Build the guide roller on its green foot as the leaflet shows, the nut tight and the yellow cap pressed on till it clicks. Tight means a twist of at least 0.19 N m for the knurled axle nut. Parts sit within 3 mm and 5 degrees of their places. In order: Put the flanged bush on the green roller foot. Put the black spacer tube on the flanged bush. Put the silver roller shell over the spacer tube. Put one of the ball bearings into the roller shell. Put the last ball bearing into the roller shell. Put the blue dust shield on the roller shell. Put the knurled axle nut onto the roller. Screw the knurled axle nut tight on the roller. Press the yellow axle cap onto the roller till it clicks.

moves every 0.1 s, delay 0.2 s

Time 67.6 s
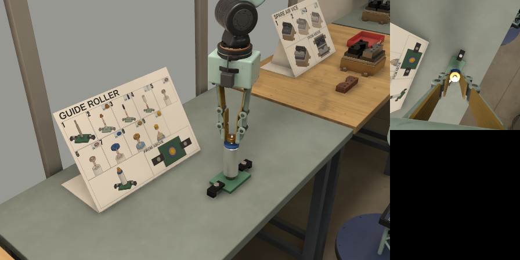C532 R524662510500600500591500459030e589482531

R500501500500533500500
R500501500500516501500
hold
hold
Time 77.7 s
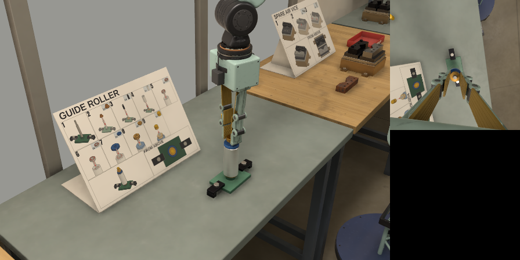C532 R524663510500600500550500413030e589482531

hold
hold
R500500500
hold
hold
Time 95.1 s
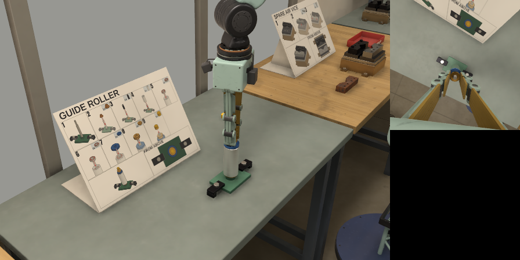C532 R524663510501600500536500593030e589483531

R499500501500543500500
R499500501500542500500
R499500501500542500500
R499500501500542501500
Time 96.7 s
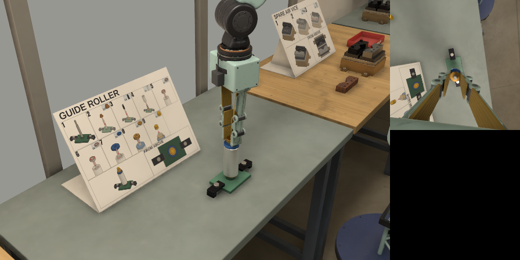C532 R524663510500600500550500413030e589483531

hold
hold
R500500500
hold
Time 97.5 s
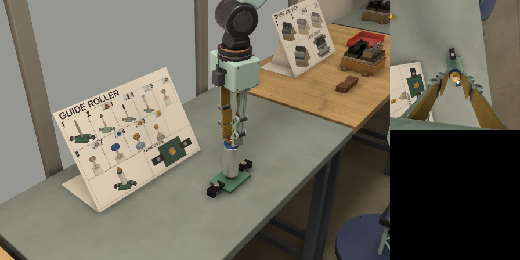C532 R523664510500600500551500414042e589483531

R500500500500458500500
R500500500500458500500
R500500500500458500500
R500500500500458500500
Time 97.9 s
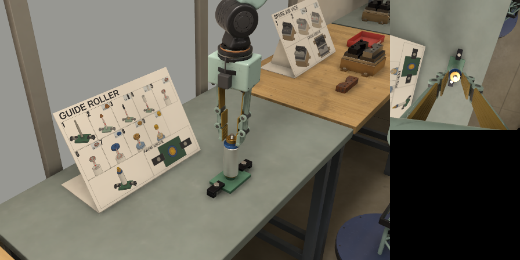C532 R523664510500600500588500452042e589483531

R500500500500459500500
R500500500500459500500
R500500500500458500500
R500500500500458500500
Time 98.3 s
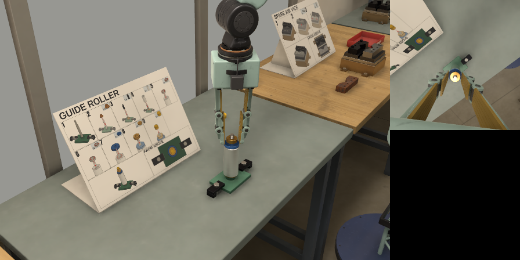C532 R524664510500600500599500511042e589483531

R500500500500459500500
R500500500500459500500
R500500500500459500500
R499500500500459500500
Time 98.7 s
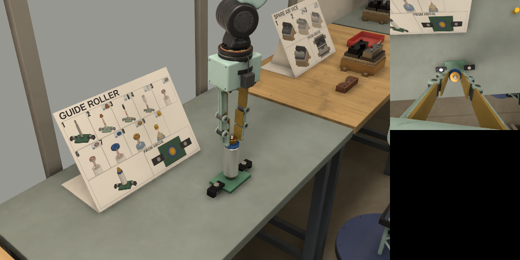C532 R524664510500600500575500566042e589483531

R499500500501458500500
R500500500501458500500
R501500500500458500500
R500500500500458500500
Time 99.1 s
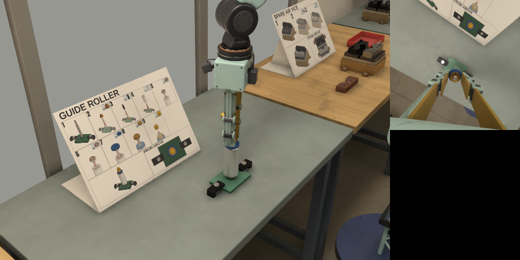C532 R523664510500600500523500597042e589483531

R500500500500459500500
R500500500500459500500
R500500501500459500500
R500500500500468500500
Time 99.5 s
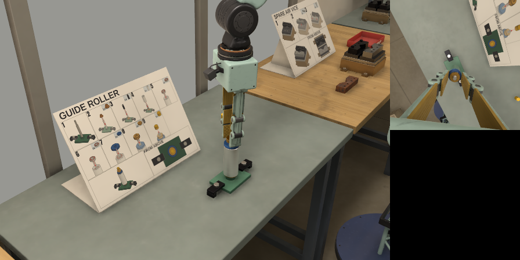C532 R523664510500600500463500593042e589483531

R500500499500484500500
hold
R500500501500500500500
R500500500500500500460
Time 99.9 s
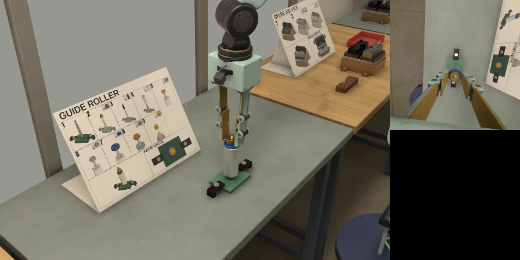C532 R524664510500600500426500568042e589483531

R500500500500500500460
R500500500500500500460
hold
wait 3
R500500500500500500461
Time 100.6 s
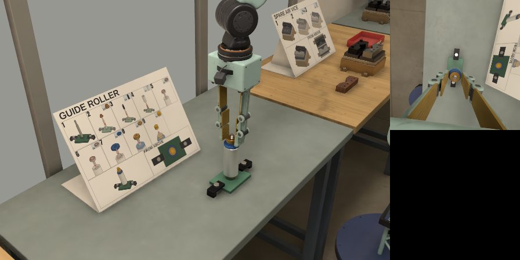C532 R523664510500600500426500568041e589483531

hold
hold
R499500500500509500500
R499500500500526500500
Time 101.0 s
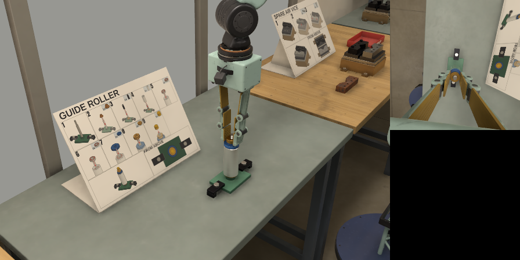C532 R524664510500600500426500568030e589483531

R499500500500538500500
R499500500500542500500
R499500500500542500500
R500500500500542500500
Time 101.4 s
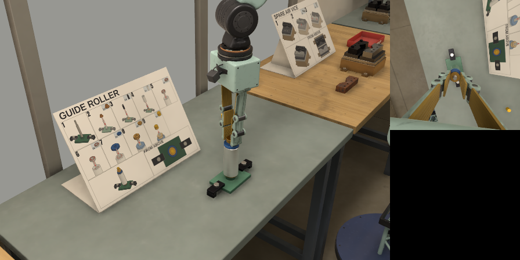C532 R524664510500600500457500590030e589483531

R499500500500543500500
R499500500500543500500
R499500500500542500500
R499500500500542500500
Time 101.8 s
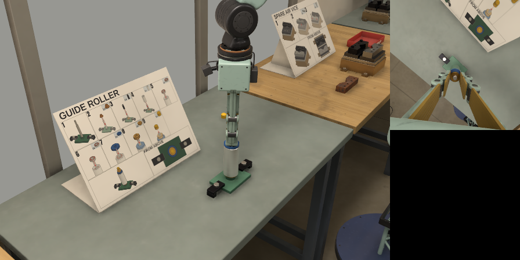C532 R524664510500600500518500598030e589483531

R500500500500542500500
R499500500500542500500
R499499500500542500500
R499499500500542500500
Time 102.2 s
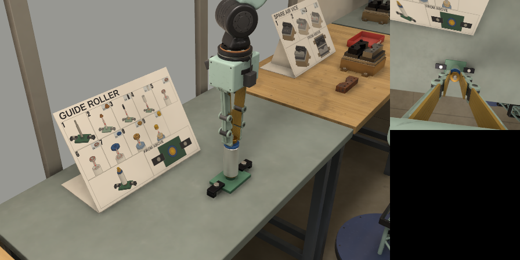C532 R524664510500600500571500570030e589483531

R499499500500542500500
R500500499500543500500
R499500499500543500500
R499500499500543500500
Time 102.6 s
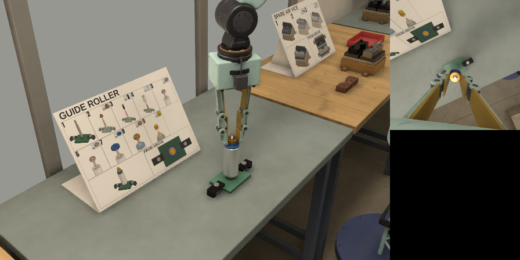C532 R524664511500600500598500518031e589483531

R499500500500543501500
R500500500500537502500
R500500500500521502500
hold
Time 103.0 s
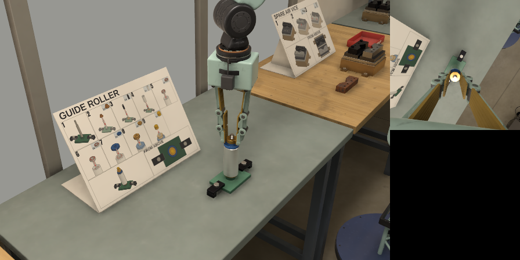C532 R524664510501600500591499458030e588483531

hold
R499500500500502499515
hold
hold
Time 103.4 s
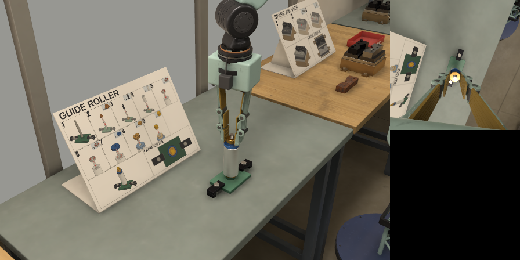C532 R524664510500600501586500449030e589483530

hold
R501499501500500501500
R501491501500495501500
R501480501500488500500
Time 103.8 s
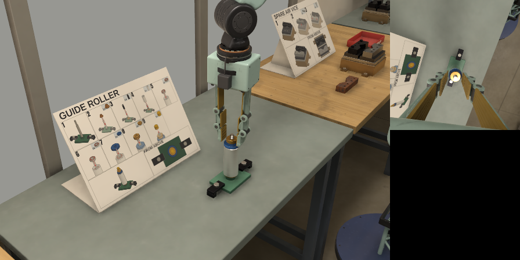C532 R523664510500600500586500448046e589483531

R500471509500478501500
R501470520500469503494
R502481534500465505500
R504499545500467507500
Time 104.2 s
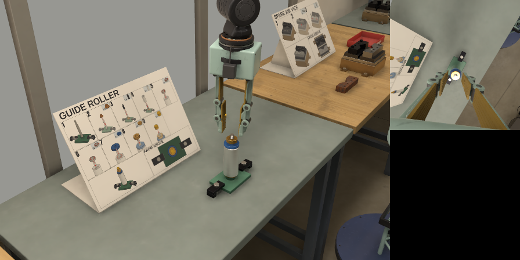C532 R523655513498600500595502469046e593478533

R503515551501471508500
R504520553502474509500
R504520551504476510500
R504522550505477510500
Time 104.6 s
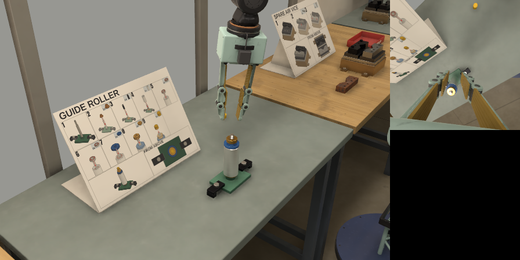C532 R525656531488599497598512515040e596472544

R504520546506480509500
R504518541506482507500
R503516537506484506500
R501514533506486505500
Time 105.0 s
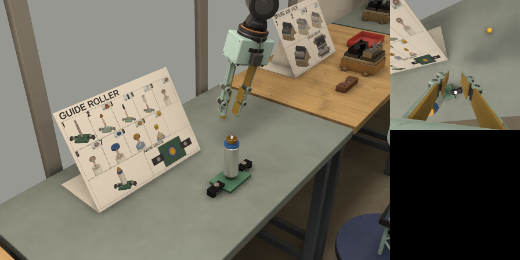C532 R526663549477597497588522543040e593473557

R500511531506488505500
R501510527506489505500
R502512527506489505500
R503516536508486505500
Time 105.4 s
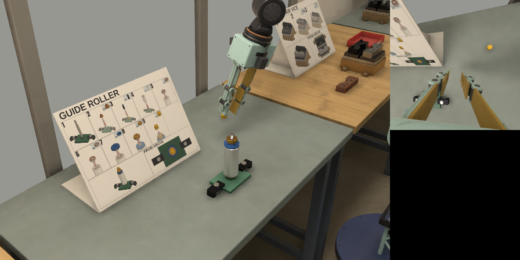C532 R527669563469595498575525562040e589476565

R503520544512482507500
R503522549514480508500
R503523551515480507500
R504522551516481506500
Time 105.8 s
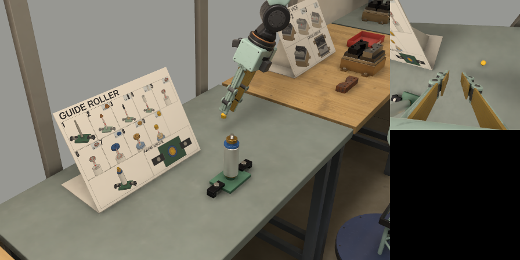C532 R528677579460592502554522581040e584482574

R503521550516483505500
R502518541513487504500
R502512532510492502500
R501507519507496501500
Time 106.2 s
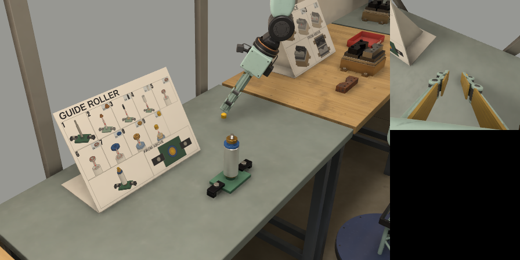C532 R528686600451587508528507596040e577493590

R500504509504498501500
R500502503
hold
hold
